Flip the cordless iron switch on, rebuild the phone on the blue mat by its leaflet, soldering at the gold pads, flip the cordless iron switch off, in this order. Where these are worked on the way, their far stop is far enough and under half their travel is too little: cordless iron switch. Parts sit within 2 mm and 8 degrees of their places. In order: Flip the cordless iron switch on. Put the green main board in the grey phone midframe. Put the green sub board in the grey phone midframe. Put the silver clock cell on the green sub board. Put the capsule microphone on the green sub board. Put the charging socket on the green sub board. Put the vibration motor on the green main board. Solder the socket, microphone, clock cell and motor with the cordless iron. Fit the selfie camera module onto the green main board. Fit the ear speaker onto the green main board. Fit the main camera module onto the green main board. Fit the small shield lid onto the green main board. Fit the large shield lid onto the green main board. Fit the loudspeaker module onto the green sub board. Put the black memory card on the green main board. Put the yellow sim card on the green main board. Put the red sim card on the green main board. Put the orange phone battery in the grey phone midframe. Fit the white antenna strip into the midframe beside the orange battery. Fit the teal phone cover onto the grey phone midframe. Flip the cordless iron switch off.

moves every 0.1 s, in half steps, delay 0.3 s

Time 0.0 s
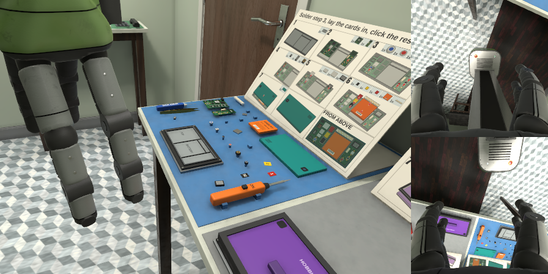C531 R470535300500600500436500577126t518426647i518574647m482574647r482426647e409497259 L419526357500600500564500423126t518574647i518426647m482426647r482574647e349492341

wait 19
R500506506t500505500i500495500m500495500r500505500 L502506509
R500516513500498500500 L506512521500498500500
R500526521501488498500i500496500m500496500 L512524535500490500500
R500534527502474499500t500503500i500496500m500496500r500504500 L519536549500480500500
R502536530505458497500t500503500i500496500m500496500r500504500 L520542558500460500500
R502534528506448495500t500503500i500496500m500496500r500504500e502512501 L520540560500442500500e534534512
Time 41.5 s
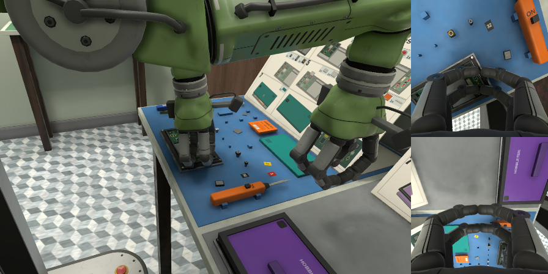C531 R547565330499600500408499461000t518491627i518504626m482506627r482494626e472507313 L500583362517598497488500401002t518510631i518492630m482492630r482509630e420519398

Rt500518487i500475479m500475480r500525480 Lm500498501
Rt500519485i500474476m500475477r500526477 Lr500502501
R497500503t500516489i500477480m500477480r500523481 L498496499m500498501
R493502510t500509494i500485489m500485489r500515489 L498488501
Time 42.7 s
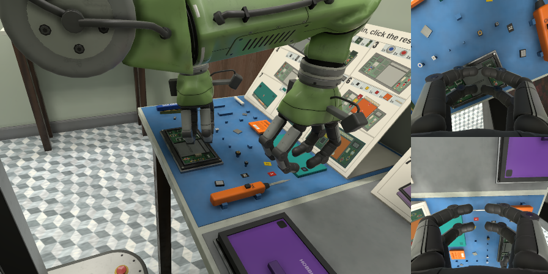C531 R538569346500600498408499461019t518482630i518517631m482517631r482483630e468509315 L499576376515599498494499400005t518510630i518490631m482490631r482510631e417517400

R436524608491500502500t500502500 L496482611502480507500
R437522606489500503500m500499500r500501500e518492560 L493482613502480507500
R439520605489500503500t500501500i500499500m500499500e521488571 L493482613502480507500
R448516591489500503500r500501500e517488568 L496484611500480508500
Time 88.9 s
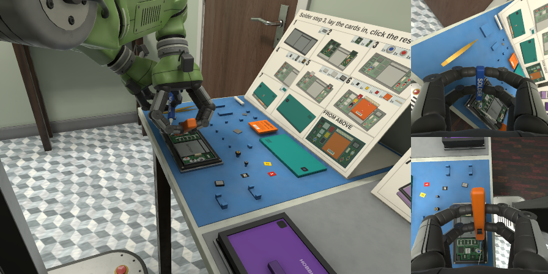C531 R491569364519588456408500461011t518486629i518513629m482514630r482485630e456506318 L481573407566570528575441469009t518513630i518488629m482488630r482513631e372508420

R500500500
hold
hold
hold
hold
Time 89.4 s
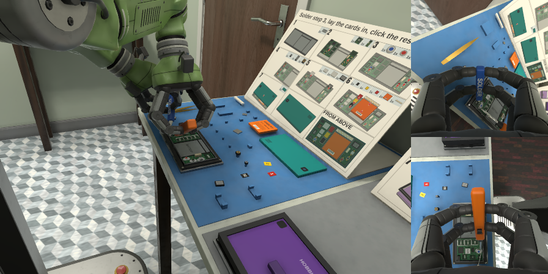C531 R491569364519588456408501461011t518486629i518513629m482514629r482485630e456506318 L481574406566570528575441469009t518513630i518488629m482488630r482513631e373509421

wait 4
R499492498 L499494504
R501486496 L502486509
R512482495 L511484514
R523484494 L520486518
R518490495 L515490513
L507496504
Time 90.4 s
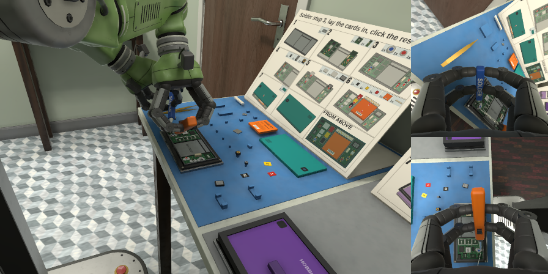C531 R491567363519588456408501461011t518486629i518513629m482514629r482485630e456505318 L481572408566570528575441469009t518513630i518488629m482488630r482513631e372508420

hold
hold
R506500493 L494504507
R513502485 L488510513496496499500
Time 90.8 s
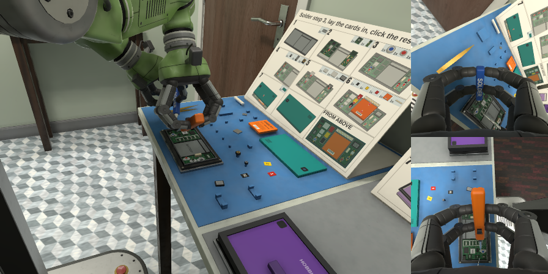C531 R494566363519588456408501462011t518486629i518513629m482514629r482485630e457504318 L484571410566570528575441469009t518513630i518488629m482488630r482513631e371509413

R523506473504508495500e497500482 L486512519485486500500e489498488
R529510465507518490500 L486514519473476500500
R532510464515530484500 L488514519461466503500
R529510467521540479500 L490512518455456503500
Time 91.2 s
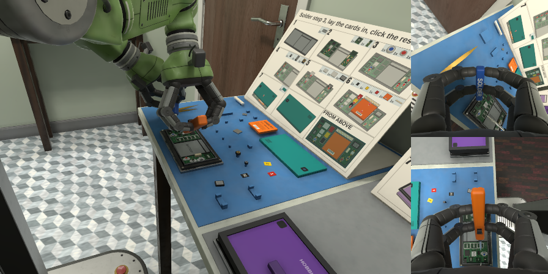C531 R496566361519588456407501462011t518486629i518513629m482514629r482485630e457504317 L483572412566570528575440472009t518513630i518488629m482488630r482513631e369508412

R526508470521546479500 L491510516455450503500
R522508475521548479500 L491508516455448505500
R519508479521548479500 L492508514457446506500
R519508479521546479500 L493508515458446506500
